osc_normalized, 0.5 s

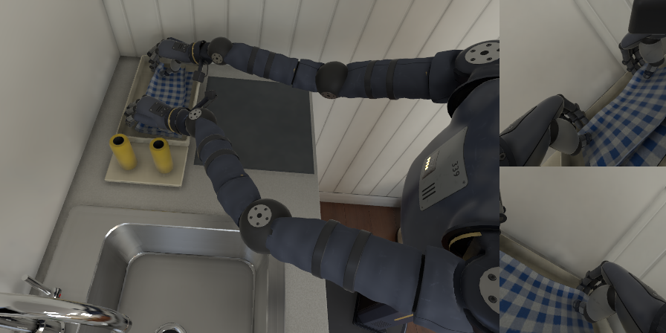R 843 -244 33, 54 5 -84, 84 8 54, 14, tips 15 31 124, 21 58 126, 4 61 125, -13 61 122, -28 62 110. L 789 -58 33, 54 -5 -84, -84 8 -54, 15, tips 15 -32 124, 21 -62 126, 4 -61 125, -13 -63 123, -29 -63 110. Base. Camera 368 405 742, 12 -52 -85, -94 -34 7

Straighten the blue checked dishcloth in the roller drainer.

[0.004, -0.001, 0.142, -0.003, 0.021, 0.000, 0.42, 0.000, 0.000, 0.000, 0.000, 0.021, 0.000, 0.000, 0.016, 0.001, -0.001, 0.014, 0.002, 0.004, 0.015, -0.005, -0.002, -0.001, 0.139, 0.005, 0.015, 0.006, 0.40, 0.000, 0.000, 0.000, 0.000, 0.000, 0.000, 0.000, -0.019, -0.001, 0.002, 0.008, -0.006, 0.005, -0.022, -0.005, 0.000, 0.000, 0.000]
